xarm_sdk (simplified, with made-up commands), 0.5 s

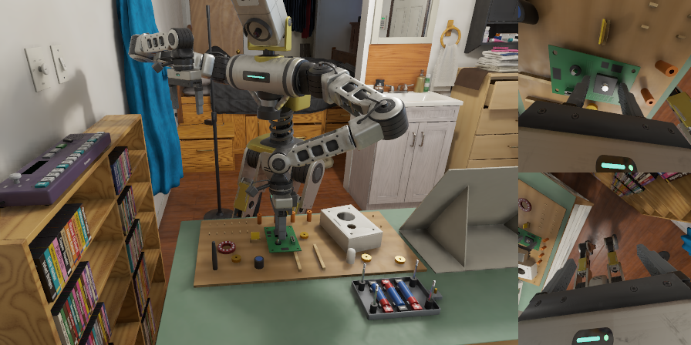R 320 -118 327, 0 0 -100, 0 -100 0, 110. L 339 276 29, 6 7 -100, -71 -70 -9, 51. Base. Camera 1013 748 569, -71 -58 -40, -63 78 0
right.set_servo_cartesian([320.4, -118.3, 326.9, -180.0, 0.0, 0.0])
right.set_gripper_position(850)
left.set_servo_cartesian([339.4, 275.8, 28.7, -174.7, 0.1, -45.3])
left.set_gripper_position(396)
base.move(0.0, 0.0, 0.0)

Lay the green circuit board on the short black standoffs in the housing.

right.set_servo_cartesian([320.3, -118.3, 326.8, -180.0, 0.0, 0.0])
left.set_servo_cartesian([339.4, 275.8, 32.7, -174.7, 0.1, -45.3])
left.set_gripper_position(203)
